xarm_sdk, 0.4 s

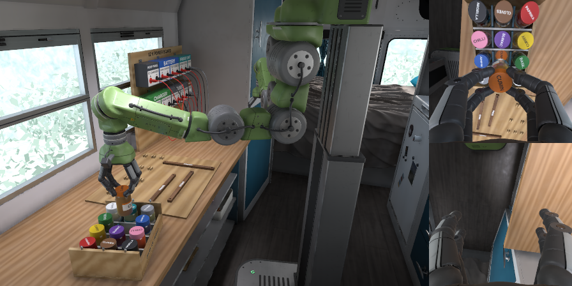R 151 -594 170, 0 0 -100, 100 2 0, 126, tips 18 -74 147, 18 74 147, -18 74 147, -18 -74 147. L 542 329 185, 0 -1 -100, 100 6 -1, 18, tips 19 17 146, 18 -17 146, -18 -17 146, -18 16 146. Base. Camera 169 1059 634, 13 -92 -37, -99 -14 0
right.set_servo_cartesian([150.8, -593.9, 169.7, -179.9, -0.2, 91.3])
right.set_gripper_position(850)
right.move_thumb(18.4, -73.9, 146.7)
right.move_index(18.4, 73.7, 146.7)
right.move_middle(-18.4, 73.7, 146.7)
right.move_ring(-18.4, -73.7, 146.7)
left.set_servo_cartesian([541.7, 328.7, 184.7, -179.7, 0.8, 93.7])
left.set_gripper_position(120)
left.move_thumb(18.7, 16.5, 145.9)
left.move_index(18.4, -17.2, 145.6)
left.move_middle(-18.4, -17.0, 145.6)
left.move_ring(-18.4, 16.4, 145.8)
base.move(0.0, 0.0, 0.0)

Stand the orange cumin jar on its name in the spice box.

right.set_servo_cartesian([150.5, -594.0, 169.7, -179.9, -0.2, 91.3])
right.move_ring(-18.4, -73.6, 146.7)
left.set_servo_cartesian([543.8, 336.7, 183.4, -180.0, 0.4, 93.7])
left.set_gripper_position(19)
left.move_thumb(17.5, 0.2, 138.7)
left.move_index(19.4, 7.7, 134.6)
left.move_middle(-17.4, 7.1, 134.6)
left.move_ring(-17.4, -8.6, 133.9)
